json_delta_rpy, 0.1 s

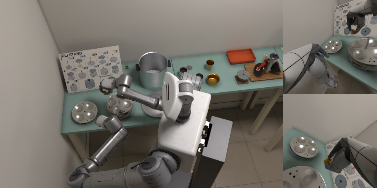R 625 -297 154, 27 -7 -96, 96 7 27, 8, tips 16 34 134, 17 68 135, 7 48 68, -11 47 60. L 510 -88 145, -3 -25 -97, -99 12 0, 61, tips 10 2 134, 16 -104 136, 7 -47 80, -11 -43 71. Base. Camera -28 572 1564, 24 -54 -81, -94 -35 -5

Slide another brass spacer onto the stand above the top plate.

{"right": {"position": {"x": -18.0, "y": 1.4, "z": 8.5}, "rotation": {"roll": 0.0, "pitch": 0.0, "yaw": -1.1}, "grip": 0.00}, "left": {"position": {"x": 0.2, "y": 0.5, "z": -0.1}}}
